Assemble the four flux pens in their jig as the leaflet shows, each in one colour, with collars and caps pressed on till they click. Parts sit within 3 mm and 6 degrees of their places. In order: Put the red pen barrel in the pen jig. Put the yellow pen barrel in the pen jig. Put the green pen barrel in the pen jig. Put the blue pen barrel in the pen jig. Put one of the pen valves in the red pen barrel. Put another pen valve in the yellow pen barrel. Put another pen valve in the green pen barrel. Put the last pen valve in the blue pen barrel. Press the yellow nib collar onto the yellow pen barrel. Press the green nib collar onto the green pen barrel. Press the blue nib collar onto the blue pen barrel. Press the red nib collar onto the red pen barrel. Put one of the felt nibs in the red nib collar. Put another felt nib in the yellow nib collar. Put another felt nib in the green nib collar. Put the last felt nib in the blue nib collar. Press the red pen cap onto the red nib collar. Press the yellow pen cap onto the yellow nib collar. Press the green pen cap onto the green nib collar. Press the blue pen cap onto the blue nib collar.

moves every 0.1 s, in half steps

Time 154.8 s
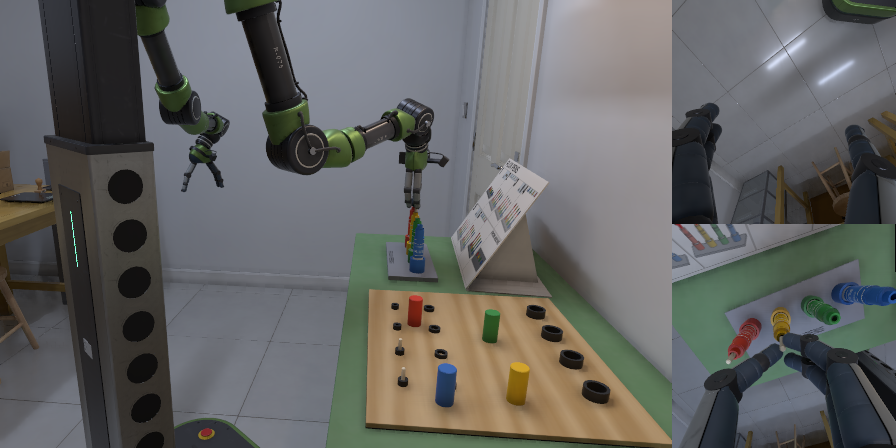C515 R553569557500600496466496406000t500490645i512507647m488507646e479528491 L376585682500600500430500429126t500575645i512426647m488426647e382512610

R499512497
R499512497
hold
hold
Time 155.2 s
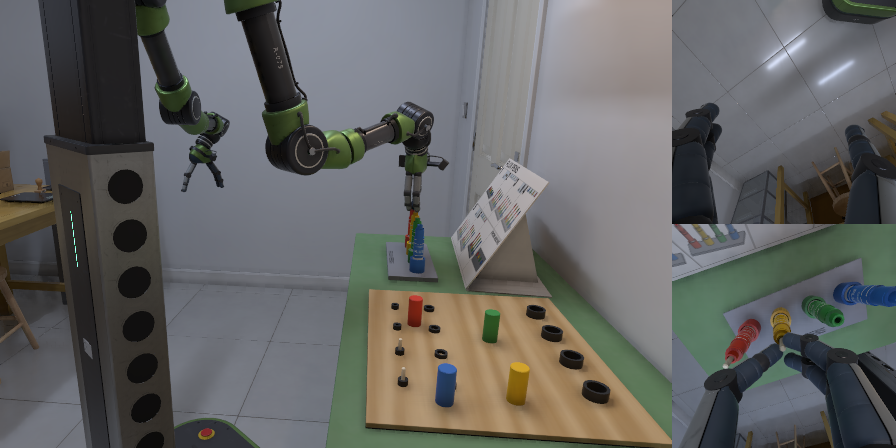C515 R553571557500600496466496406000t500490645i512507647m488507646e478528491 L376585682500600500430500429126t500575645i512426647m488426647e382512610

hold
hold
R499502497i500499500
R499504497t500499500i500499500
R499504497t500498500i500502500m500502500
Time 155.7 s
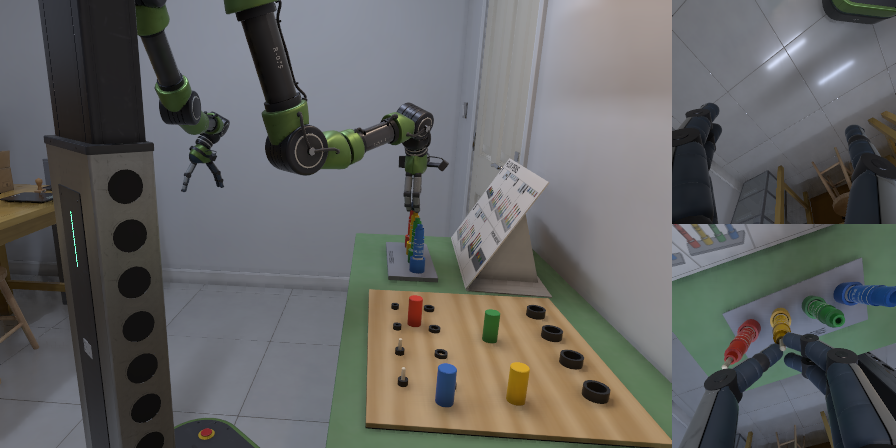C515 R552572557500600496466496406000t500490645i512508647m488507646e478528491 L376585682500600500430500429126t500575645i512426647m488426647e382512610

Rt500497500i500503500m500503500
R501492498t500496500i500505500m500505500
R500480496t500496500i500507499m500506500
R499450490
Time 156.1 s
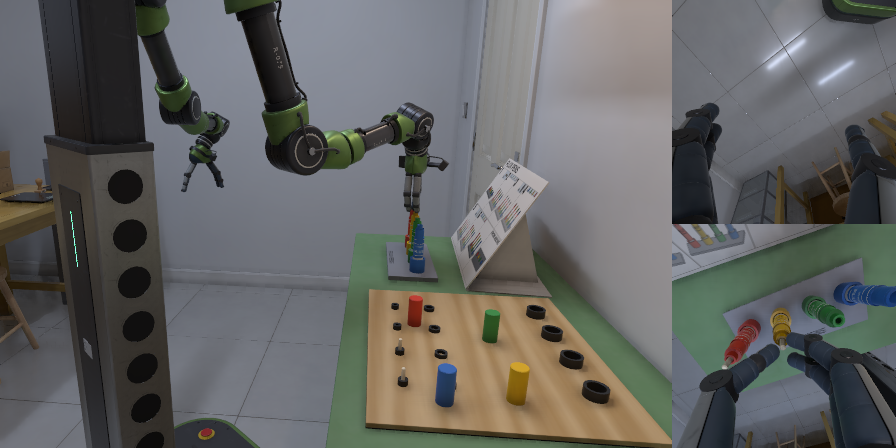C515 R553571557500600496466496406008t500486645i512512647m488511646e478528491 L376585682500600500430500429126t500575645i512426647m488426647e382512610

R495430476502502501500t500498500i500503500m500504501
R489438440502504501500
R480464403502508501500
R474492374500508500500
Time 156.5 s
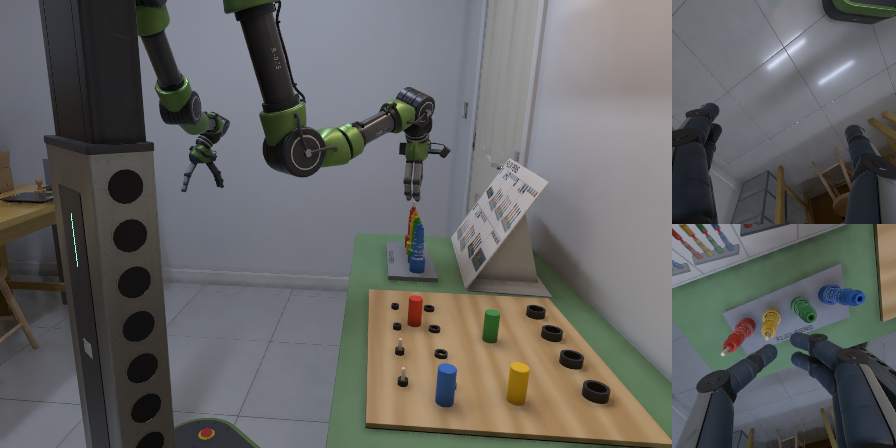C515 R551562550500600497464497407014t500484645i512515647m488515646e476529488 L376585682500600500429500429126t500575645i512426647m488426647e382512610

R472510361500510500500
R470520357500510500500
R470526357500510500500
R472526358500510500500
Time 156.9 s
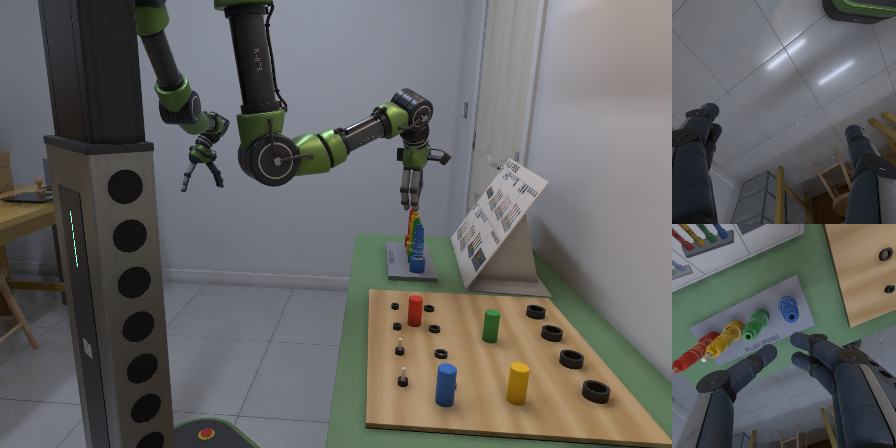C515 R547564527500600498459498409014t500484645i512515647m488515646e464531478 L376585682500600500430500429126t500575645i512426647m488426647e382512610

R472528358500510500500
R472528358500510500500
R470528357500508500500
R470526357500508500500
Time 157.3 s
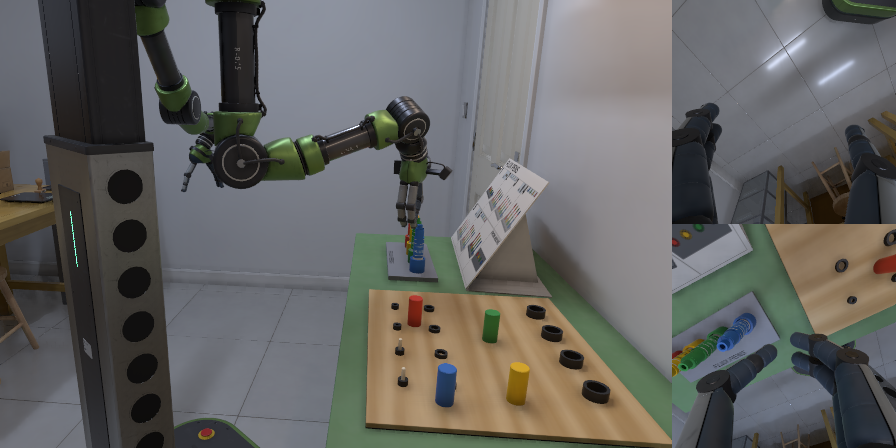C515 R542569504500600499454499411014t500484645i512515647m488515646e451532473 L376585682500600500430500429126t500575645i512426647m488426647e382512610

R472526358500510500500
R472528358500510500500
R472528358500510500500
R470528357499510502500
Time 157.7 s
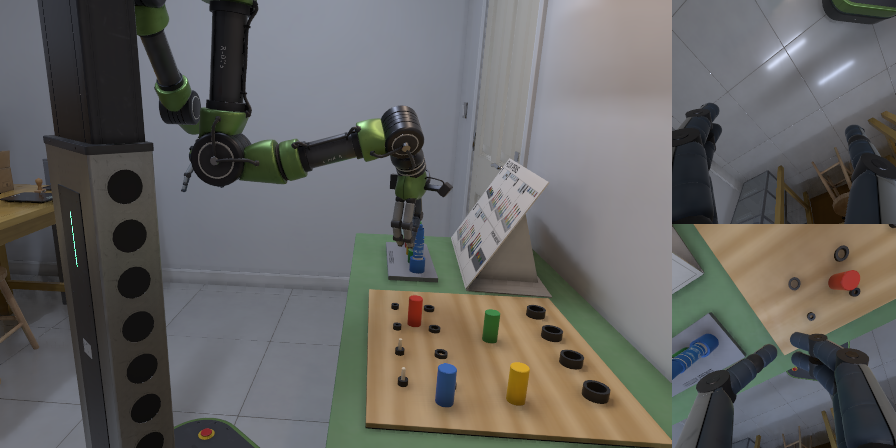C515 R538573481500600500450500414014t500484645i512515647m488515646e444531476 L376585682500600500430500429126t500575645i512426647m488426647e382512610

R472528358499510502500
R472528358497510501500
R472528358498508499500
R471528356498508499500
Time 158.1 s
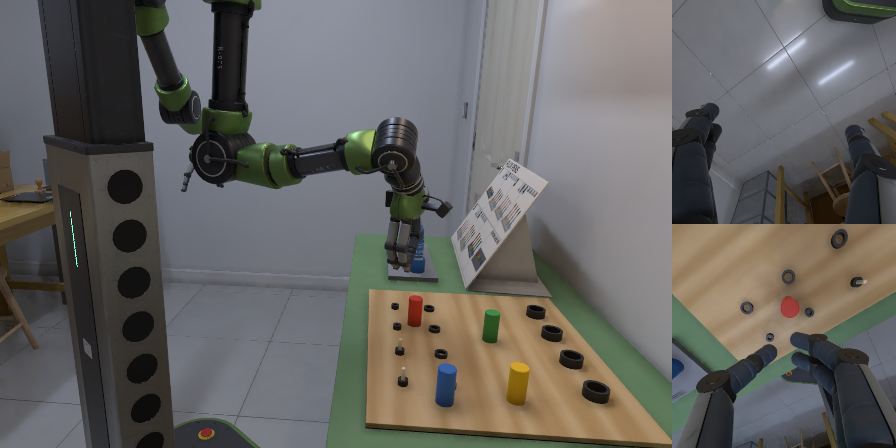C515 R533578459500600500445500417014t500484645i512515647m488515646e445531480 L376585682500600500430500429126t500575645i512426647m488426647e382512610

R473530357500510500500
R473534364499510502500
R476534375499508502500
R480532403499506502500
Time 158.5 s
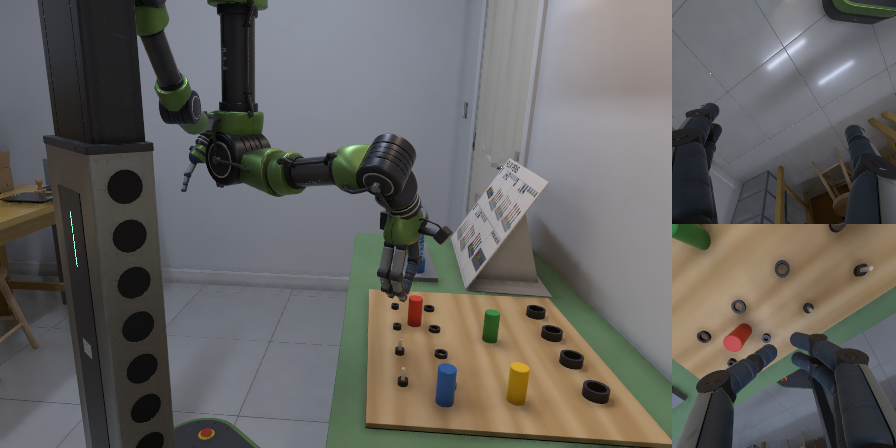C515 R529583437500600501441501419014t500484645i512515647m488515646e452532478 L376585682500600500430500429126t500575645i512426647m488426647e382512610

R487528432
R493520461
hold
R498504492
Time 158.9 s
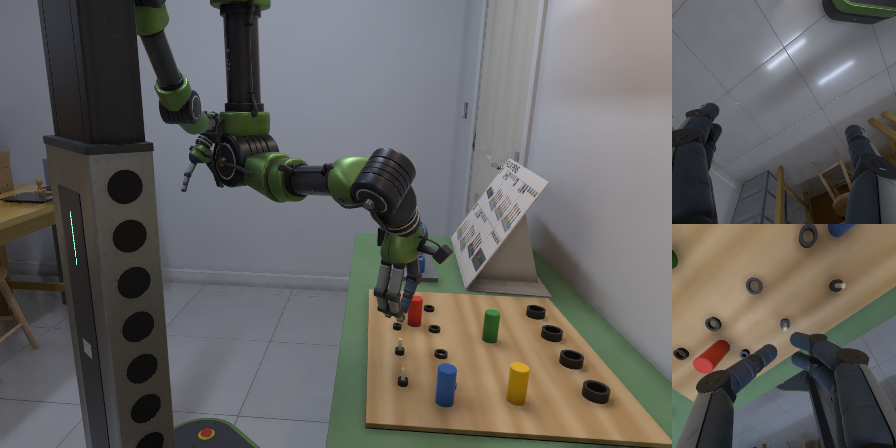C515 R527587429500600500439500420014t500484645i512515647m488515646e456532475 L376585682500600500430500429126t500575645i512426647m488426647e382512610

hold
hold
hold
R499518497t500501500i500498500m500499500
R498536499
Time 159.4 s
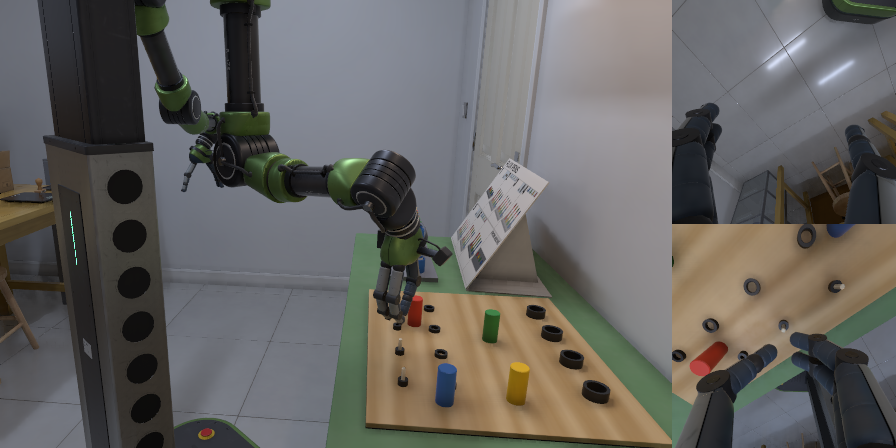C515 R527588428500600500439500420013t500484645i512514647m488514646e456532475 L376585682500600500430500429126t500575645i512426647m488426647e382512610

R498556499
R498564499t500501500m500499500
R500558500i500498500
R501544498
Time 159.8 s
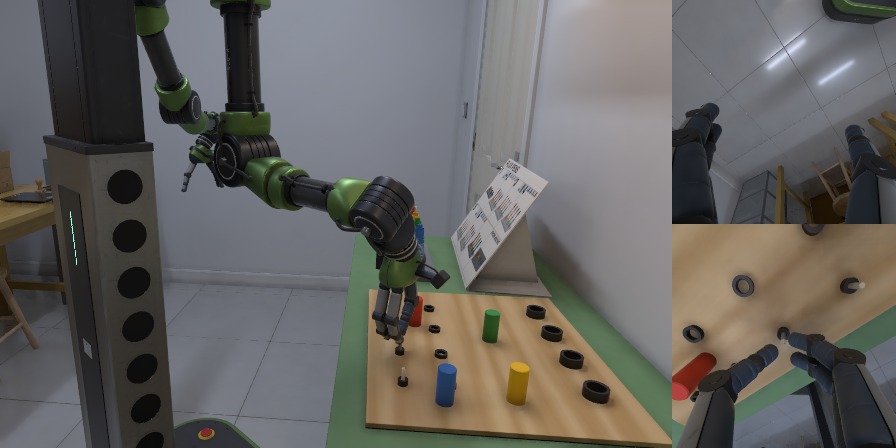C515 R527598429500600500439500420010t500485645i512513647m488513646e456532475 L376585682500600500430500429126t500575645i512426647m488426647e382512610

R501528498i500499500
Ri500501500
Ri500501500
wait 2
Rt500504500i500494499m500495500
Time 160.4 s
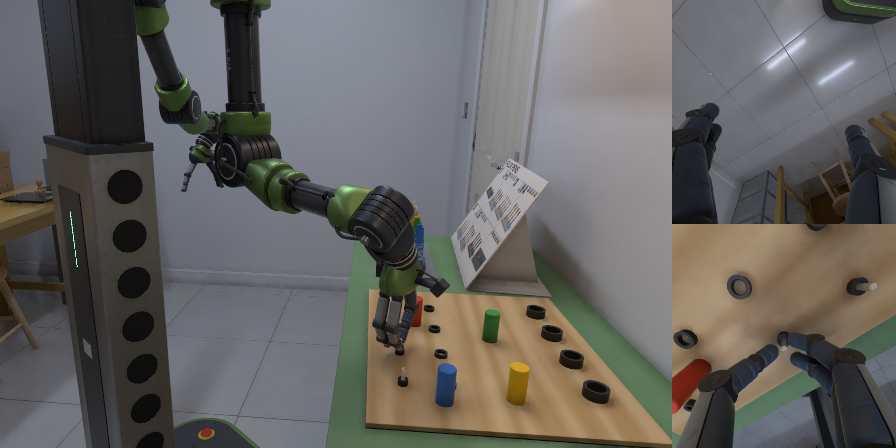C515 R527600429500600500439500420010t500486645i512513647m488513646e456532475 L376585682500600500430500429126t500575645i512426647m488426647e382512610

hold
Rt500504500i500495500m500495500
Rt500504500i500496500m500495500
Rt500504500i500499500m500495500
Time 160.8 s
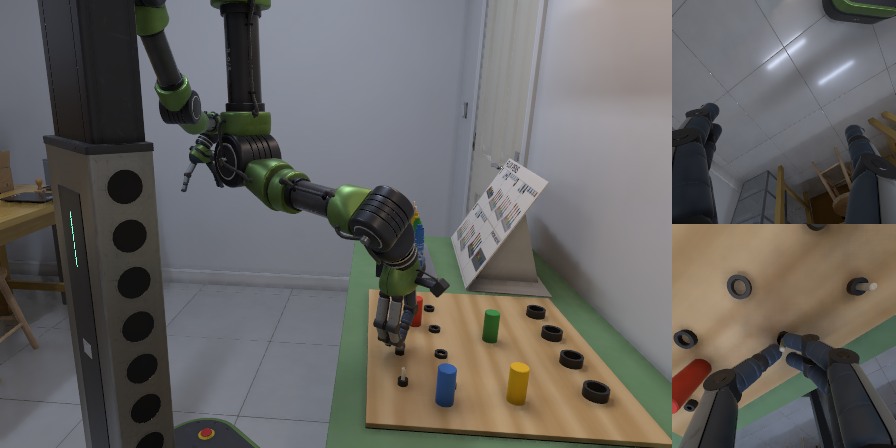C515 R527600429500600500439500420001t500490645i512508647m488508647e456532475 L376585682500600500430500429126t500575645i512426647m488426647e382512610

Rt500501500m500499500
Ri500498499
hold
Rt500502499i500496499m500499499
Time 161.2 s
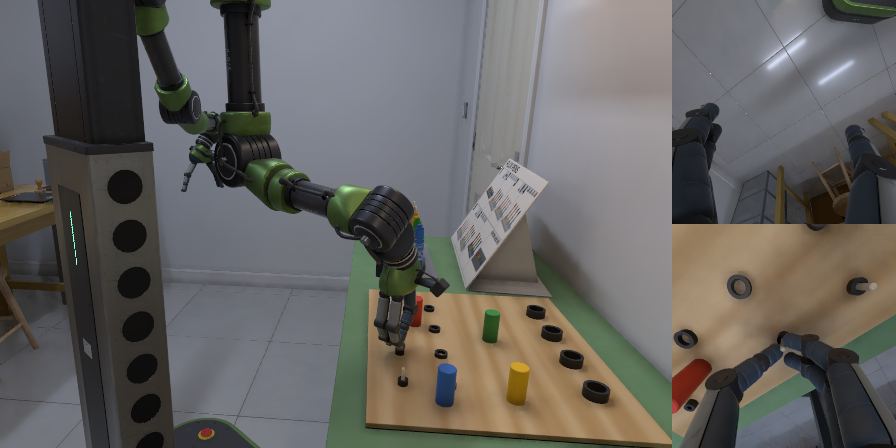C515 R527600429500600500439500420000t500490646i512508647m488507647e456532475 L376585682500600500430500429126t500575645i512426647m488426647e382512610

hold
R499498497
R499496497
R499492497
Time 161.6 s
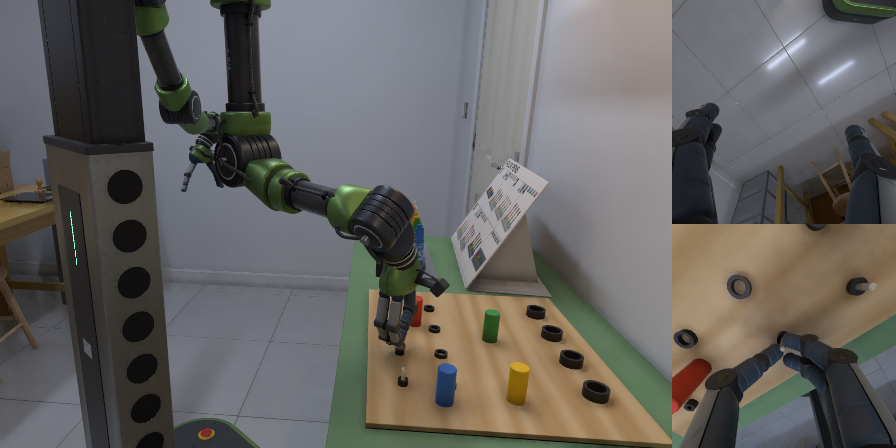C515 R527600429500600500439500420000t500491645i512507647m488506646e456532475 L376585682500600500430500429126t500575645i512426647m488426647e382512610

R498490499
R498490499
R498490499
R500480504
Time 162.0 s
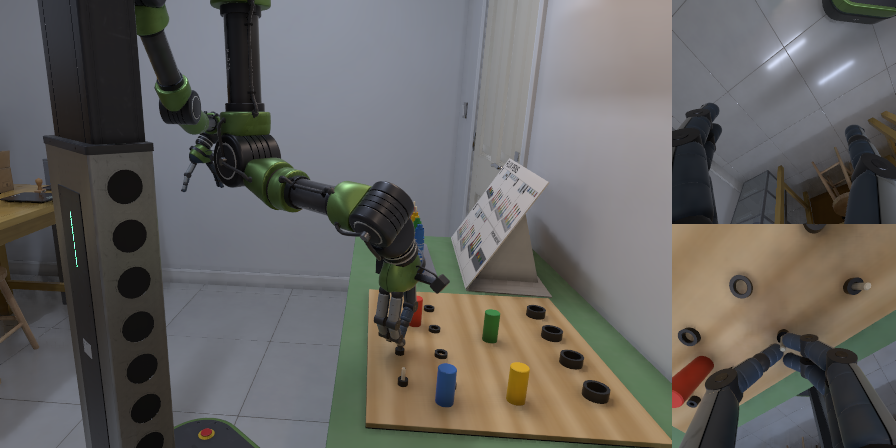C515 R527598429500600500439500420000t500491645i512507647m488506646e456532475 L376585682500600500430500429126t500575645i512426647m488426647e382512610

R499466518
R497452545
R496446579500498500500
R494448610
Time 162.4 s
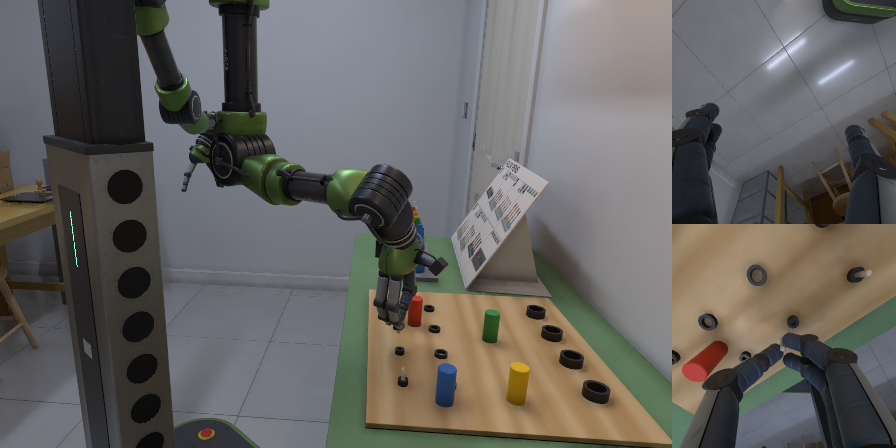C515 R527592435500600500440500420000t500491645i512507647m488506646e452532478 L376585682500600500430500429126t500575645i512426647m488426647e382512610

R494452629498498499500
R496456637498498499500
R500460639500496500500
R504462639500496500500
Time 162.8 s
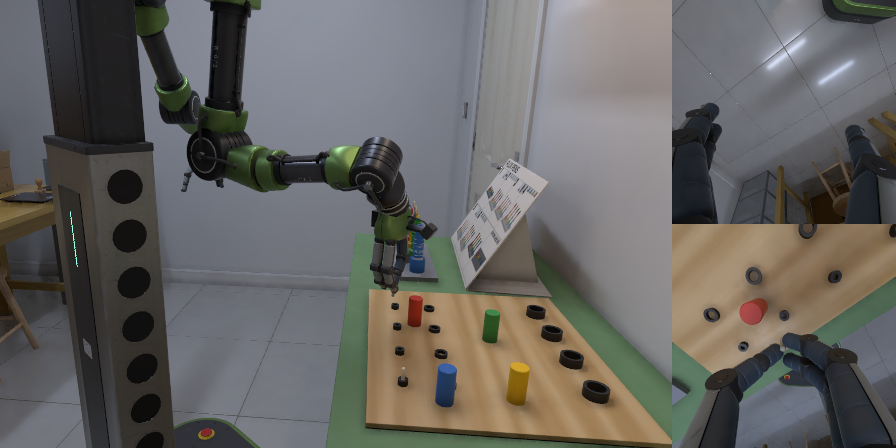C515 R526584457500600498441498419000t500491645i512507647m488505646e440530483 L376585682500600500430500429126t500575645i512426647m488426647e382512610

R508462637
R514462638500498500500
R519462638500498500500
R524462637
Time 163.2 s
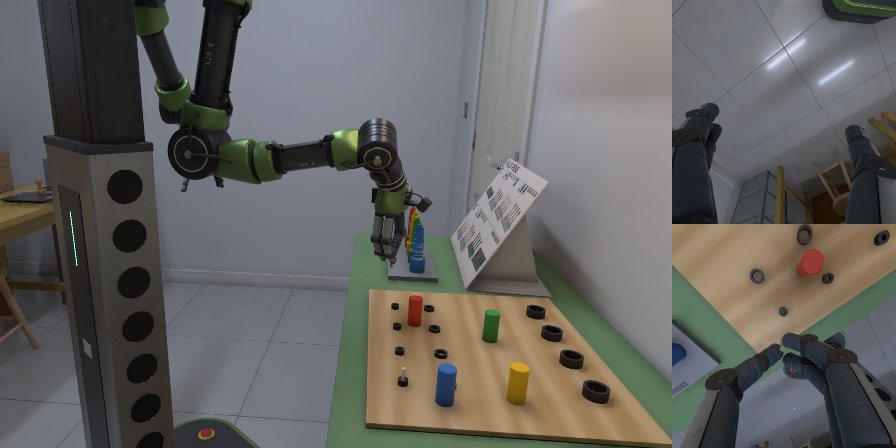C515 R528578479499600496442497419000t500491645i512507647m488505646e433529477 L376585682500600500429500429126t500575645i512426647m488426647e382512610

R531462637501496498500
R537462635
R541462635501496498500
R547462634
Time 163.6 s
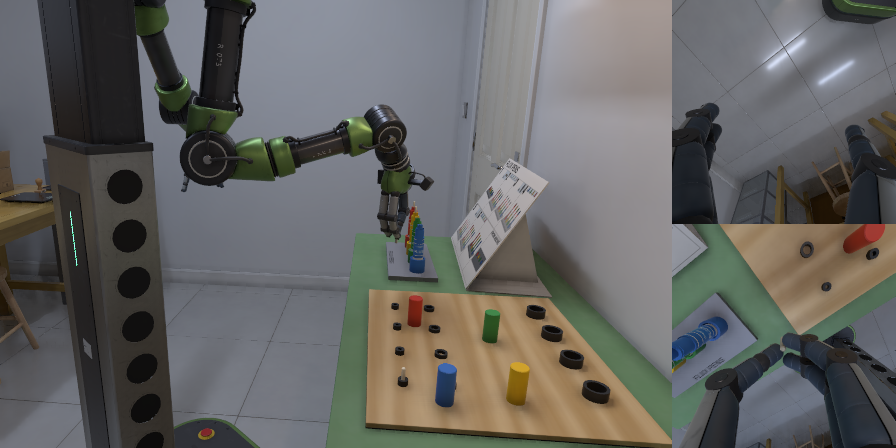C515 R533572501500600496444496417000t500491645i512507647m488505646e441530471 L376585682500600500429500429126t500575645i512426647m488426647e382512610

R552462632500498500500
R556462630500498500500
R559466629500496500500
R559474625
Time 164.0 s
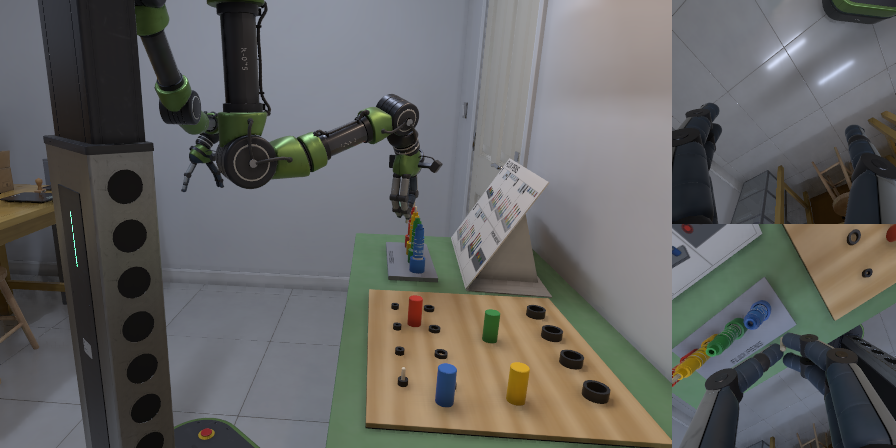C515 R542566523500600495445495417000t500491645i512507647m488505646e458532475 L376585682500600500429500429126t500575645i512426647m488426647e382512610

R557486617500496500500
R548502595
R532516565
R517520535
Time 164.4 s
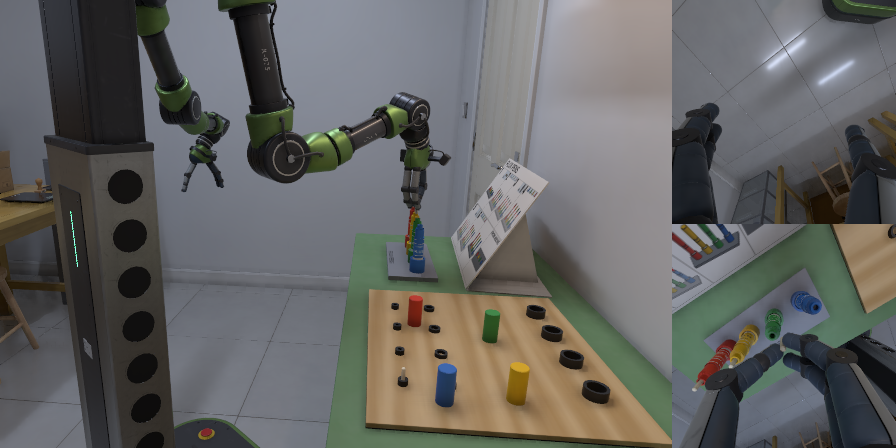C515 R551566540499600494446494416000t500491645i512507647m488505646e471530483 L376585682500600500429500429126t500575645i512426647m488426647e382512610

R506514513
hold
hold
hold
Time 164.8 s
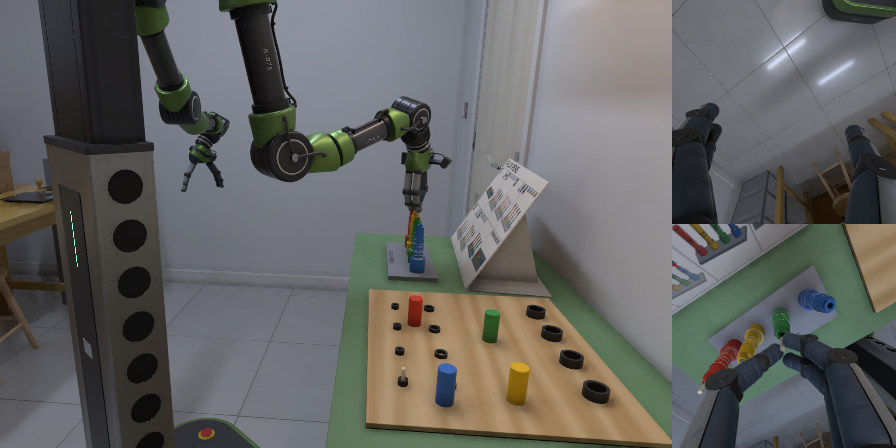C515 R551568542500600494446495416000t500491645i512507647m488505646e472530484 L376585682500600500430500429126t500575645i512426647m488426647e382512610

hold
R499502497502500497500
R500504496503500495500
R499508495
R500508496
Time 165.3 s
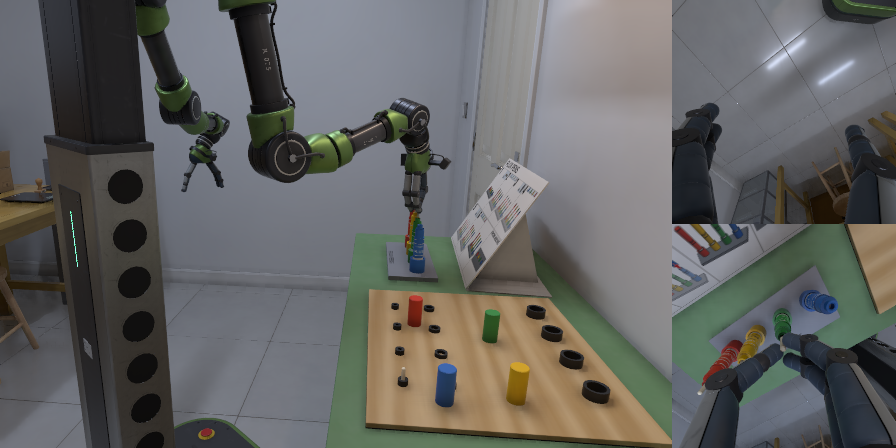C515 R552568542502600495446497416000t500491645i512507647m488505646e470530483 L376585682500600500430500429126t500575645i512426647m488426647e382512610

R499510497
R499512497
R499512497
R499512497
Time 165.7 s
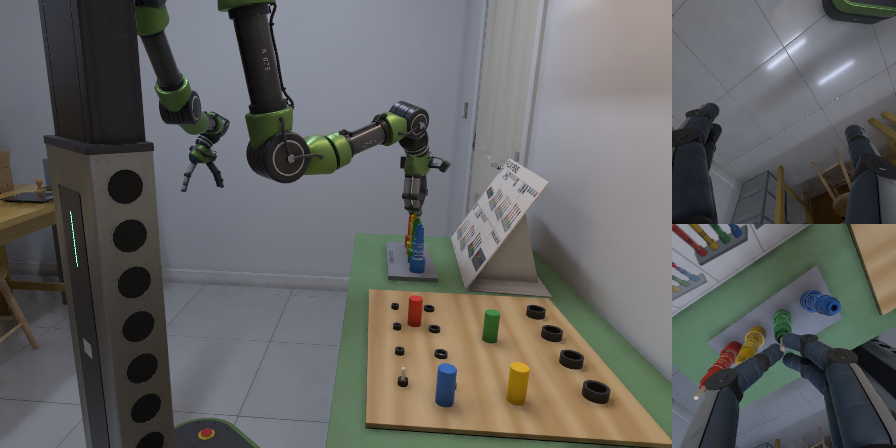C515 R552570542502600496446497416000t500491645i512507647m488505646e470530483 L376585682500600500430500429126t500575645i512426647m488426647e382512610

hold
hold
hold
hold
R499502497t500501500i500498499
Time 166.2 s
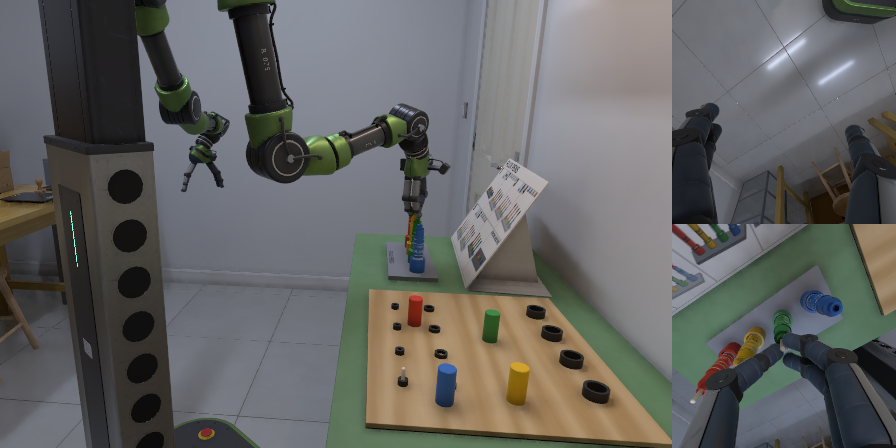C515 R552571542502600496446497416000t500491645i512507647m488505646e470531483 L376585682500600500430500429126t500575645i512426647m488426647e382512610

R499504497t500499500i500499500
R499504497t500498500i500502500m500502500
Rt500497500i500503500m500503500
R501494498t500496500i500505500m500505500
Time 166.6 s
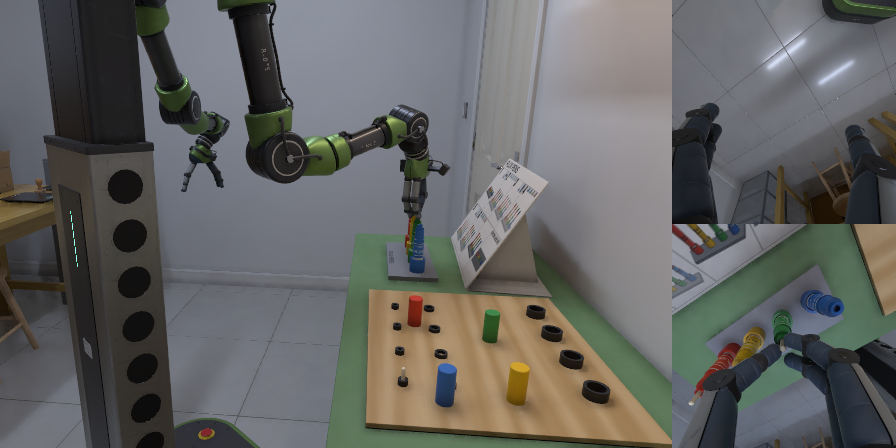C515 R551572542502600496446497416003t500488645i512509647m488507646e469531483 L376585682500600500430500429126t500575645i512426647m488426647e382512610

R499482497t500495500i500507500m500507501
R500452493m500506501
R497430482500504500500m500505501
R492436447500514500500
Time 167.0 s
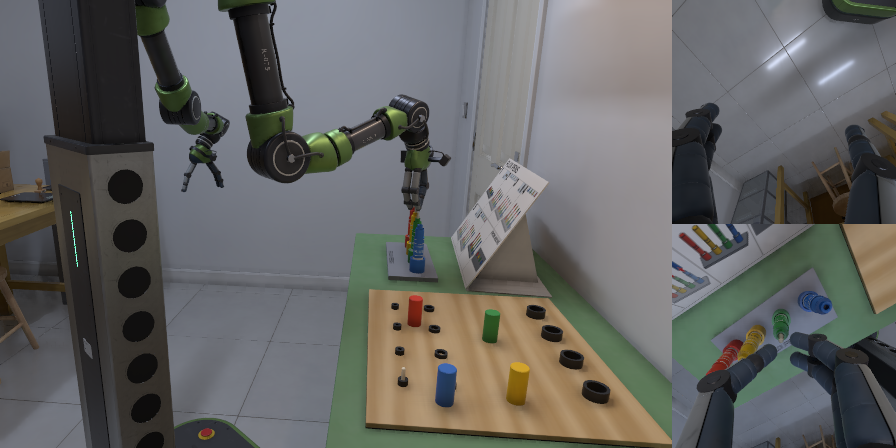C515 R551565540502600496445498416013t500484645i512515647m488514647e470530483 L376585682500600500430500429126t500575645i512426647m488426647e382512610

R484460409500526500500
R477488377502534501500
R475506365502538501500
R474518362502540501500
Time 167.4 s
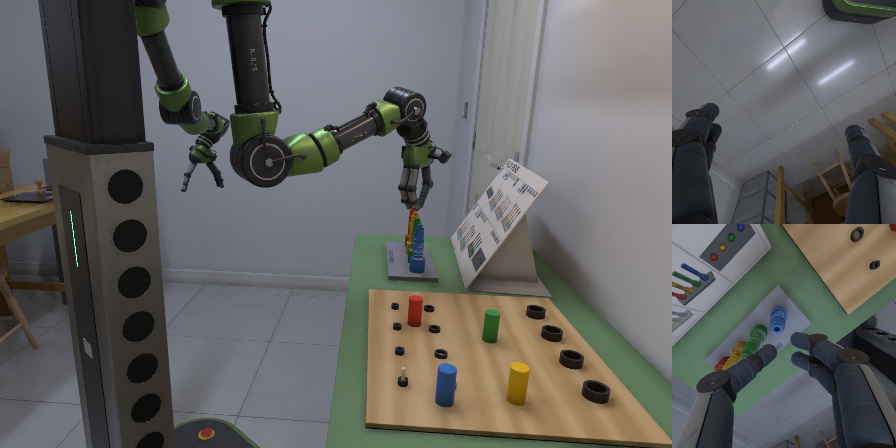C515 R548562522501600497431498428014t500484645i512515647m488515647e462532477 L376585682500600500430500429126t500575645i512426647m488426647e382512610

R474522362500540500500
R474524362500540500500
R474526362500538500500
R474526362500538500500
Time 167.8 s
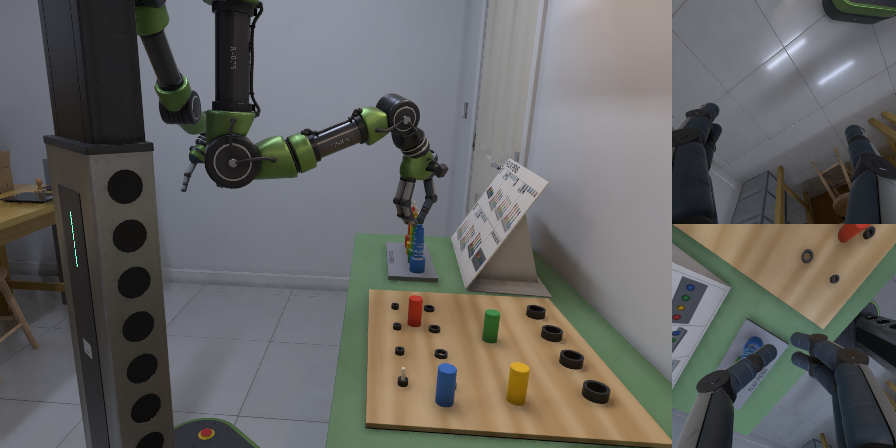C515 R544566499500600498417499445014t500484645i512515647m488515647e449531472 L376585682500600500430500429126t500575645i512426647m488426647e382512610

R474526362499540497500
R474526362499540497500
R475526360498540499500
R475526360500540500500
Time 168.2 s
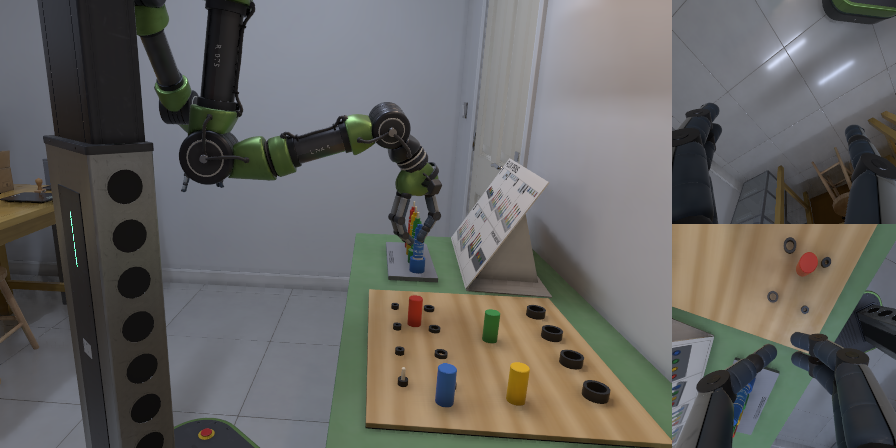C515 R540570477500600498406500465014t500484645i512515647m488515647e439530474 L376585682500600500430500429126t500575645i512426647m488426647e382512610

R475526360500538500500
R475526360500538500500
R475526360500538500500
R473526359500540500500
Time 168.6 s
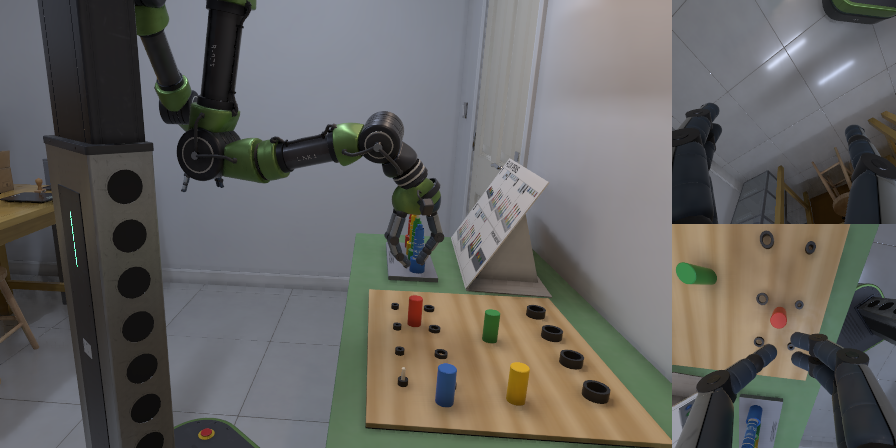C515 R536574455500600499401500486014t500484645i512515647m488515647e437530480 L376585682500600500430500429126t500575645i512426647m488426647e382512610

R473526359500540500500
R473528359499540502500
R475528360497538501500
R475528360497538501500
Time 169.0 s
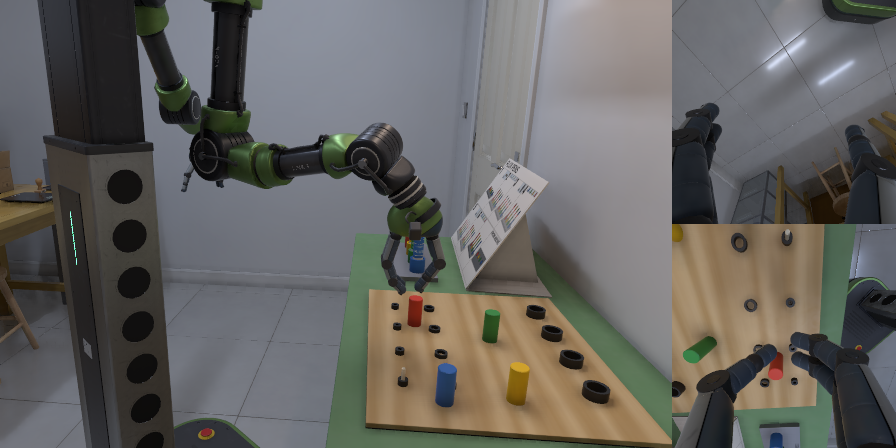C515 R532579433500600500400500508014t500484645i512515647m488515647e443530483 L376585682500600500430500429126t500575645i512426647m488426647e382512610

R475528360500538500500
R477530366500538500500
R478532378500534500500
R483532407499526502500
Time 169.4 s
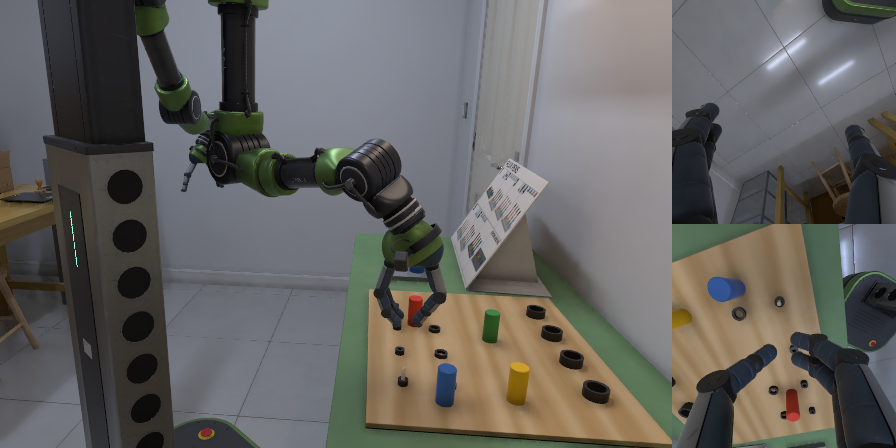C515 R528584413500600501404500528014t500484645i512515647m488515647e451531480 L376585682500600500430500429126t500575645i512426647m488426647e382512610

R489528436497518501500
R493518464
hold
hold
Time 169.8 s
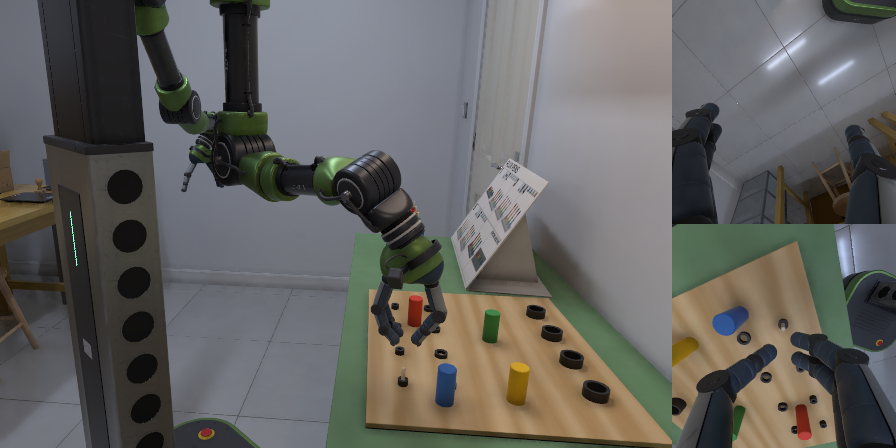C515 R527587407500600500406500534014t500484645i512515647m488515647e454532477 L376585682500600500430500429126t500575645i512426647m488426647e382512610

R500500496500500500500
hold
hold
R499518497t500502499i500498499m500498499
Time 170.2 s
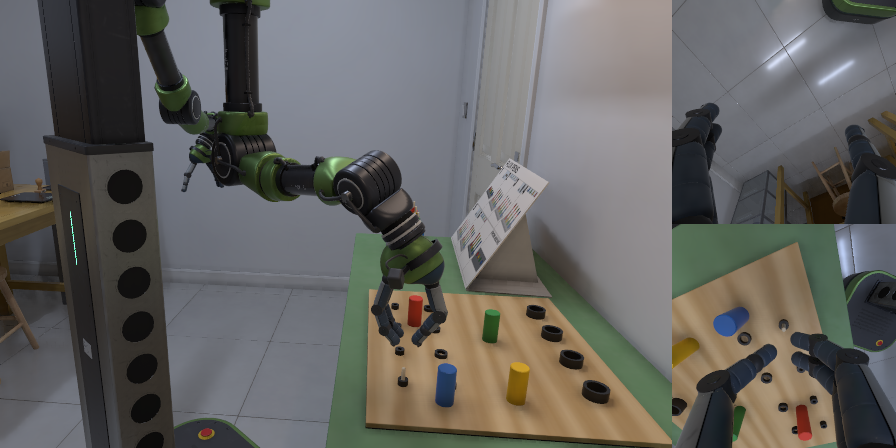C515 R527587406500600500406500534014t500484645i512515647m488515647e454532477 L376585682500600500429500429126t500575645i512426647m488426647e382512610

R498538499
R500556500
R500566500
R501558498i500499500
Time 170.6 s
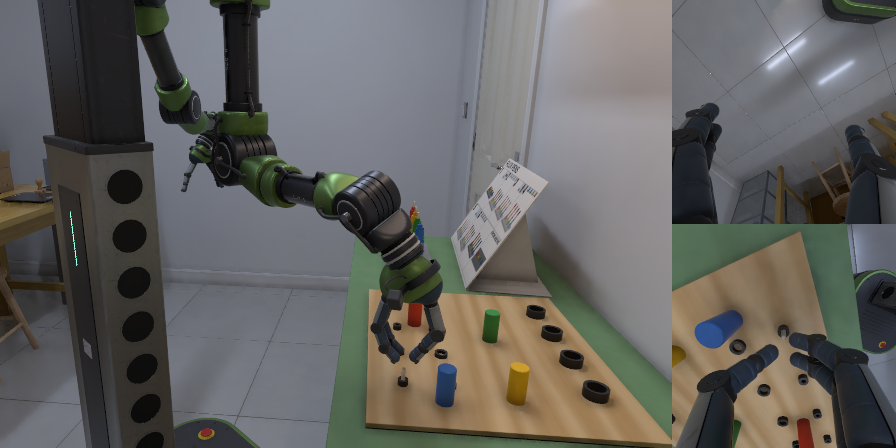C515 R527596407500600500406500534011t500486645i512514646m488513646e454532477 L376585682500600500430500429126t500575645i512426647m488426647e382512610

R499546497
R499528497
hold
hold
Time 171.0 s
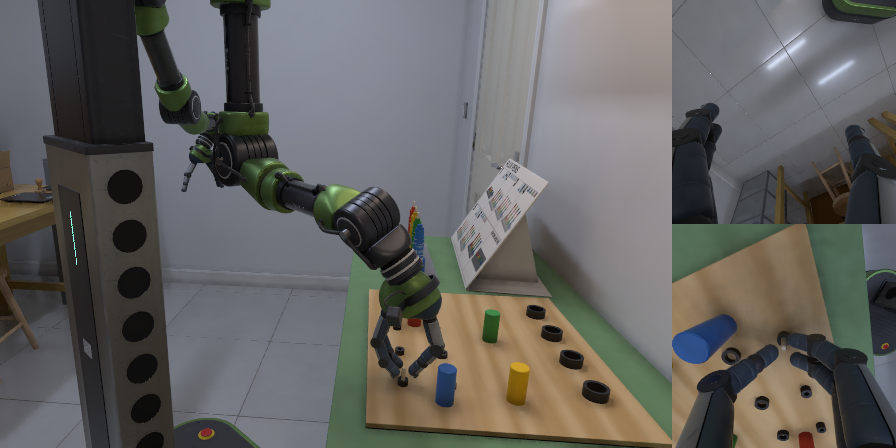C515 R527600406500600500406500534010t500486645i512513646m488513646e455532476 L376585682500600500430500429126t500575645i512426647m488426647e382512610

hold
R498500499
hold
Rt500503501i500496501m500497501
hold
Rt500503501i500495500m500496501
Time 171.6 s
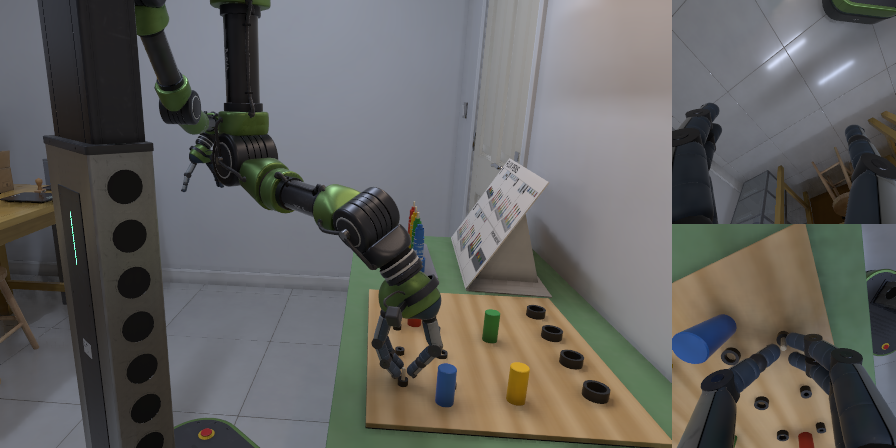C515 R527600407500600500406500534006t500488645i512510647m488511647e455532477 L376585682500600500430500429126t500575645i512426647m488426647e382512610

Rt500505500i500494499m500495500
Rt500505500i500494500m500494500
Rt500505500i500496500
Rt500501499i500498499m500499499
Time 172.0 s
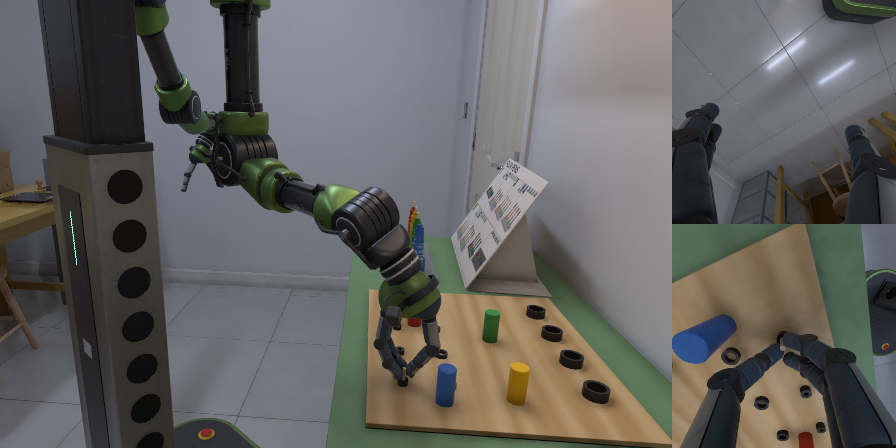C515 R527600407500600500406500534000t500491646i512507648m488505647e455532477 L376585682500600500430500429126t500575645i512426647m488426647e382512610

hold
hold
R499498497
R499494497
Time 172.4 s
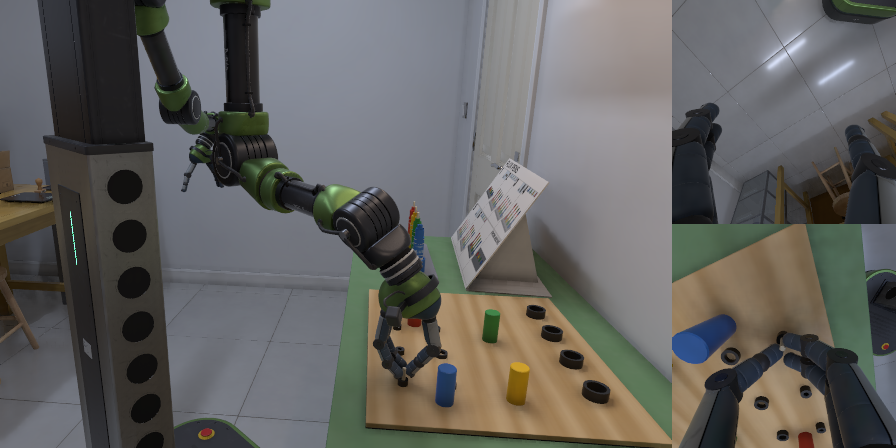C515 R527600407500600500406500534000t500490645i512507647m488506646e455532477 L376585682500600500430500429126t500575645i512426647m488426647e382512610

R499490497
R501490498
R500488500
R501480505500498500500
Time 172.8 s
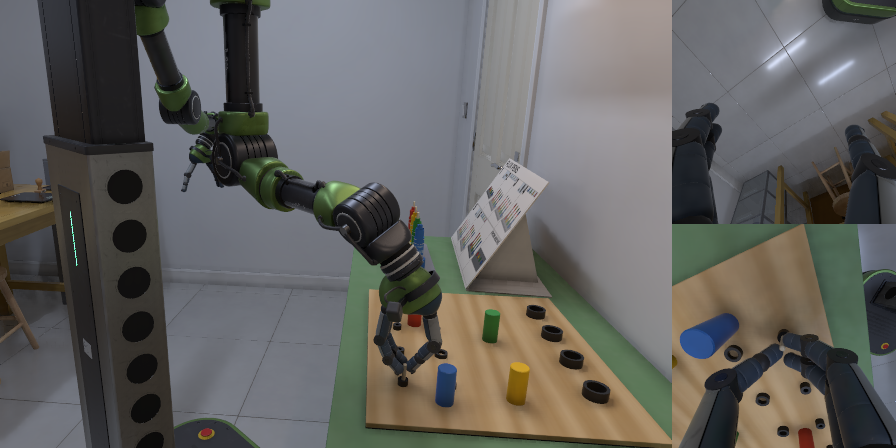C515 R527598407500600500406500534000t500490645i512507647m488506646e455532477 L376585682500600500430500429126t500575645i512426647m488426647e382512610

R503466518500494500500
R509452544500486500500
R515446581500476500500
R520446612499466502500
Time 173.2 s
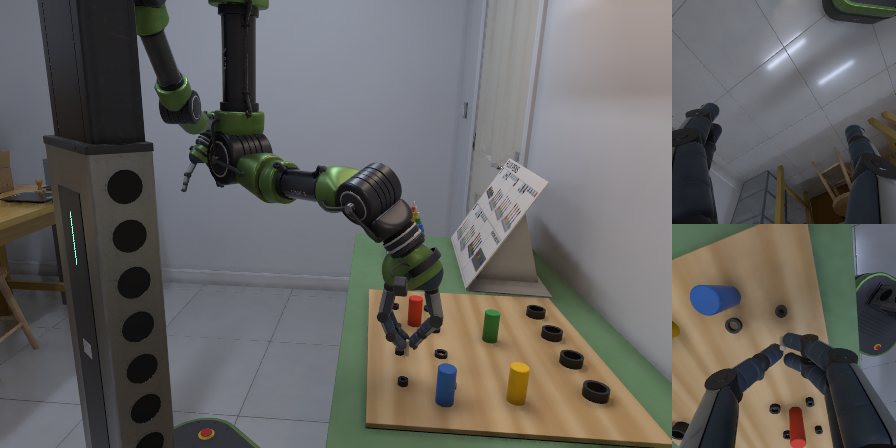C515 R529591415500600499403500525000t500491645i512507647m488506646e452532480 L376585682500600500430500429126t500575645i512426647m488426647e382512610

R524452630499460502500
R526456638500458500500
R527460641502458501500
R527462641502456501500
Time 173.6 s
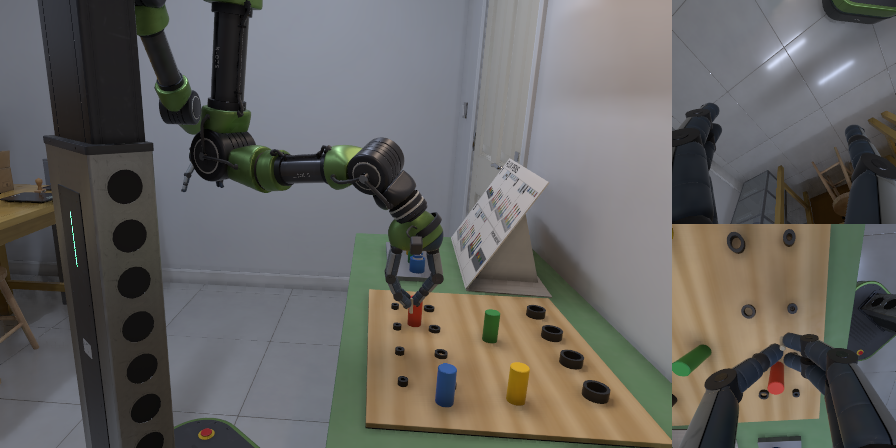C515 R533583438499600498400499502000t500491645i512507647m488506646e443530483 L376585682500600500430500429126t500575645i512426647m488426647e382512610

R527462641502456501500
R527464641502456501500
R527462641500456500500
R528462642502456501500
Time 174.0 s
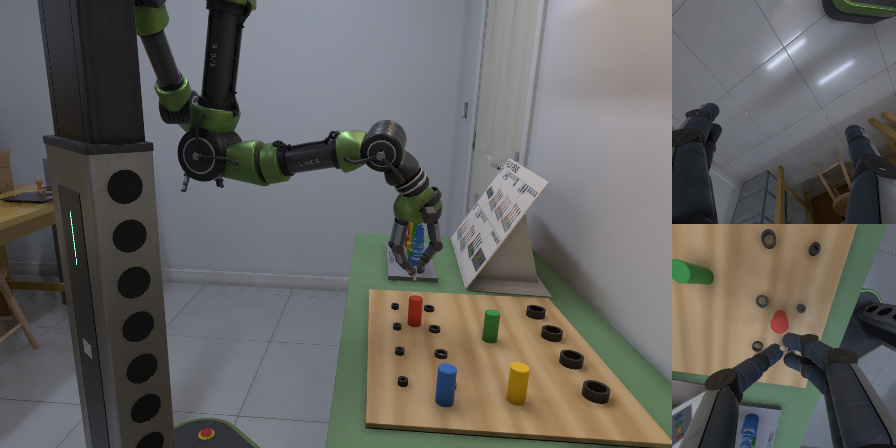C515 R538577461499600497403498478000t500491645i512507647m488506646e438530480 L376585682500600500430500429126t500575645i512426647m488426647e382512610

R528462642502456501500
R528462642502456501500
R528462642502456501500
R528462642502456501500
